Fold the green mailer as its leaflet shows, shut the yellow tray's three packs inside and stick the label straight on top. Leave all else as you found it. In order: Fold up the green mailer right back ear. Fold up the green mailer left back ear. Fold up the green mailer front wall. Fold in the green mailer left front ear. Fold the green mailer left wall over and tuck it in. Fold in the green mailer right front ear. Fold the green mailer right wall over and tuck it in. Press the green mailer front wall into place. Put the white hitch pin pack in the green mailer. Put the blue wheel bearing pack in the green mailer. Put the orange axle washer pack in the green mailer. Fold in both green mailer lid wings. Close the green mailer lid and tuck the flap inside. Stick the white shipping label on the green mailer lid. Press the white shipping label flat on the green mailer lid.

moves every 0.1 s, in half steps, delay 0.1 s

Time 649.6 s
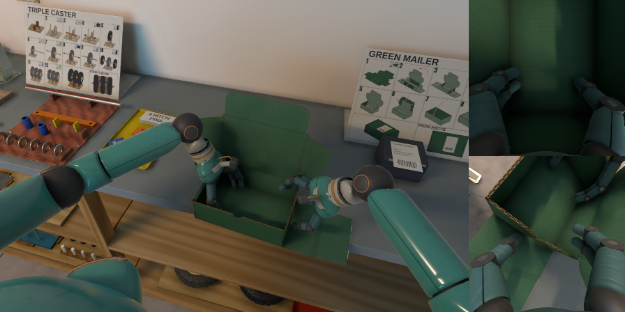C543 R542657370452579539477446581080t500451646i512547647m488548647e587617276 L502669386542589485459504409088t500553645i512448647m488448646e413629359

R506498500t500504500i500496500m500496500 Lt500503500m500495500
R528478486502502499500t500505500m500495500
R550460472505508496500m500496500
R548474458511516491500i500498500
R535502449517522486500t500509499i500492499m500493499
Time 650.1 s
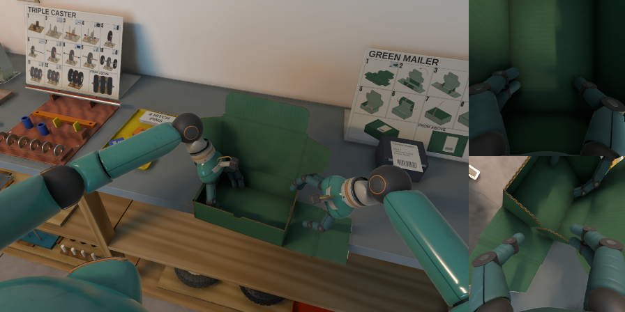C543 R550651365458579545480443580071t500455646i512544647m488544647e590611266 L502669386542589485459505409088t500553645i512448647m488448646e413629359

R524516445520526483500t500501500i500499500m500498500
R521518448518526481500m500501500
R518520447518526481500
R518520447520526483500 Lt500503501m500495500
R518522447518524484500
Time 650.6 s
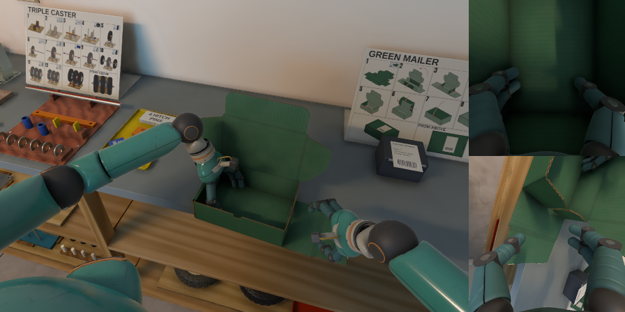C543 R556656350485573566488432572069t500457646i512542647m488542646e592598244 L502669386542589485459505409088t500553645i512448647m488448646e413629359

R516520452517522486500
R511512472512516490500e495502470
Re499502490
hold
hold
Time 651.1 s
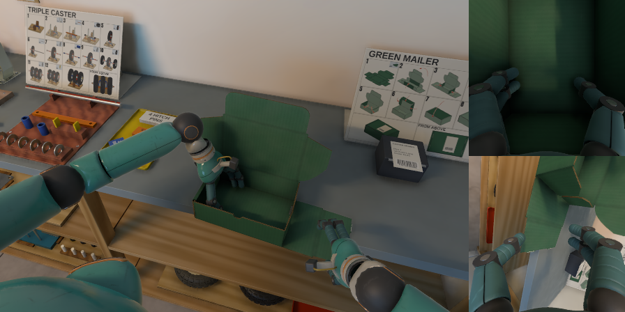C543 R558658343498568574490426567069t500456646i512542647m488543646e591597237 L502669386542589485459504409088t500553646i512448647m488448647e413629359

R503526503
R503550503
R502560506
R502556509
R511536528
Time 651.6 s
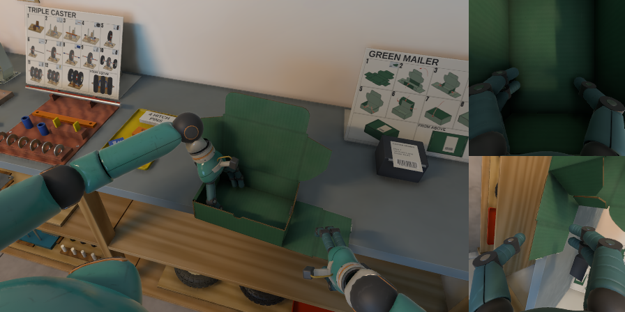C543 R558669344498568574490427567069t500456646i512542647m488543646e590609236 L502669386542589485459504409088t500553646i512448647m488448647e413629359

R518510545
R517478544 Lt500504500
R512456529
R507438518499502498500
R500430513
